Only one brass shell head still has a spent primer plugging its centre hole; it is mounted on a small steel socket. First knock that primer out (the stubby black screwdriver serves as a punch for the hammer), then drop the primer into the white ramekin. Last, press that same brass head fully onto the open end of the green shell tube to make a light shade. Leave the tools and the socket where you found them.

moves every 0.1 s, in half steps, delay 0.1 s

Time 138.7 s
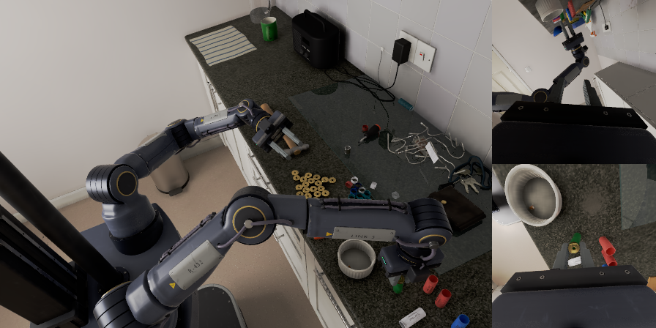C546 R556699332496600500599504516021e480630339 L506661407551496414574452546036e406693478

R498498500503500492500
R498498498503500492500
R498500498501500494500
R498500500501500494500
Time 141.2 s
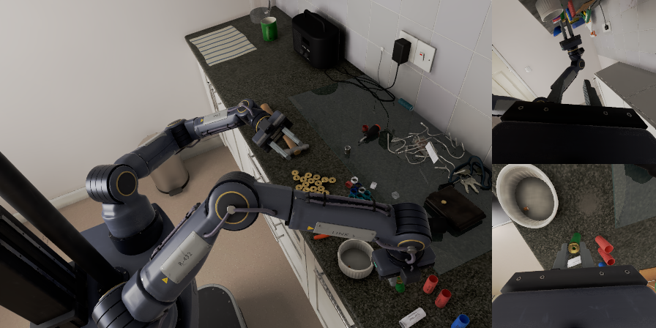C546 R556699332509600502598490516021e474624343 L506661407551496414574451546036e406693478

hold
hold
R500508498
R502508498
R502506498
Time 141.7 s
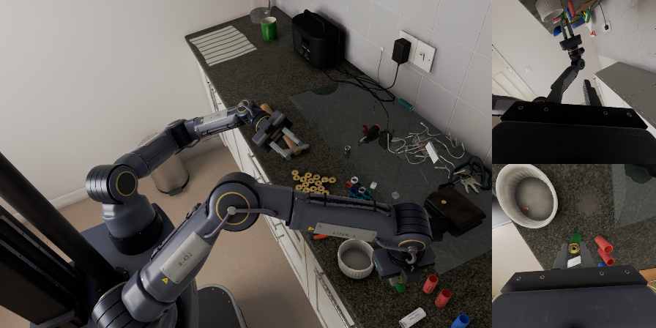C546 R556699332509600502598491516021e475624342 L506661407551495414574451546036e406693478

R502506498
R502506498
R502508498
R502506498
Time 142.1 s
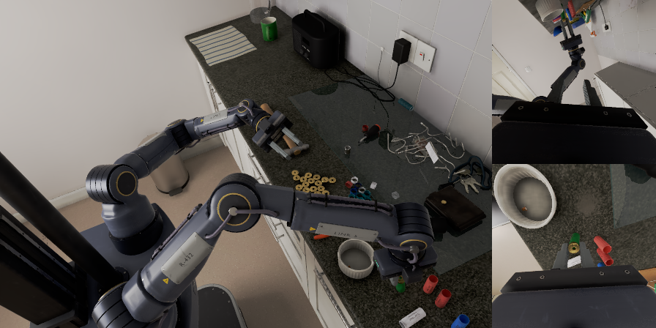C546 R557699333509600502598491516021e475624342 L506661407551495414574452546036e406693478

R504506498
hold
R502506498
R502508498
